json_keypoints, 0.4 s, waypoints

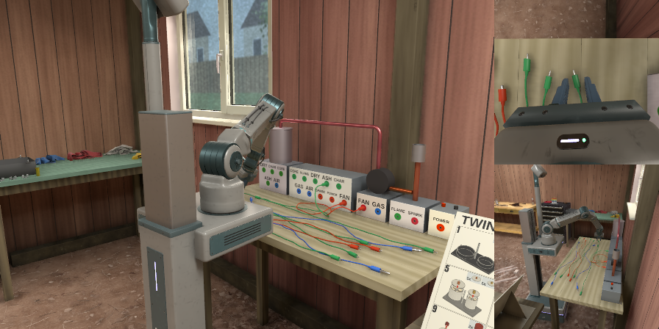R 570 418 31, 2 50 -87, 100 -3 0, 30. Base. Camera -765 -890 522, 71 67 -19, 68 -73 -2
{"arm": {"points": [567.8, 358.0, 135.2, 544.8, 418.3, 31.0, 594.9, 417.0, 31.2]}, "base": [0.0, 0.0, 0.000]}

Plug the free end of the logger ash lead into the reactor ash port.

{"arm": {"points": [566.2, 358.9, 117.8, 543.4, 419.3, 13.5, 593.4, 417.9, 13.8]}, "base": [-0.1, 0.0, 0.000]}
